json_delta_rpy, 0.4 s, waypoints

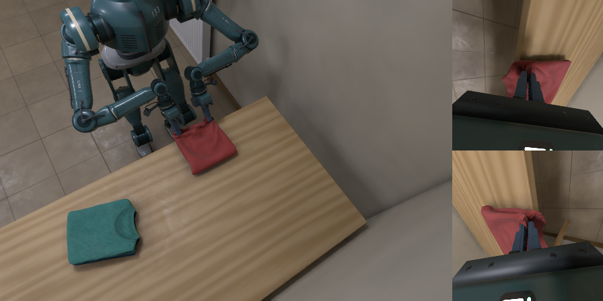R 431 -38 846, 58 2 -82, -81 -3 -58, 5. L 437 111 847, 58 1 -81, 81 0 58, 6. Base. Camera 1035 -291 2010, -33 30 -90, 54 84 8

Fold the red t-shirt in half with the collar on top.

{"right": {"position": {"x": 0.0, "y": 0.1, "z": 0.1}, "grip": 0.24}, "left": {"position": {"x": 0.1, "y": 0.0, "z": 0.1}, "grip": 0.24}, "base": {"forward": 0.1, "left": 0.0, "turn_left": 0.0}}
